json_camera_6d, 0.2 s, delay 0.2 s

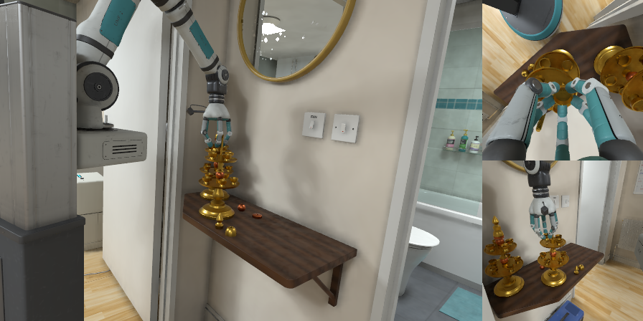R -97 -64 1075, -3 100 9, 77 -3 64, 27, tips 0 -22 147, 20 -7 146, 12 18 147, -13 17 147, -19 -6 146. Base. Camera 384, 9 -98 -16
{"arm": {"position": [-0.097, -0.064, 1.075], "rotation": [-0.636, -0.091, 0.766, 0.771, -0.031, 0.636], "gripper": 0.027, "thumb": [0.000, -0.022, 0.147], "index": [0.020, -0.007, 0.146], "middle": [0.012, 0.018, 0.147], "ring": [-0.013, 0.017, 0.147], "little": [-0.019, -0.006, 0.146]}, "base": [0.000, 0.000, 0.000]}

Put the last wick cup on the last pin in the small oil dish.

{"arm": {"position": [-0.098, -0.055, 1.076], "rotation": [-0.636, -0.091, 0.766, 0.771, -0.031, 0.636], "gripper": 0.012, "thumb": [0.000, -0.011, 0.142], "index": [0.009, -0.002, 0.140], "middle": [0.005, 0.006, 0.140], "ring": [-0.006, 0.006, 0.140], "little": [-0.008, -0.003, 0.140]}, "base": [0.000, 0.000, 0.000]}
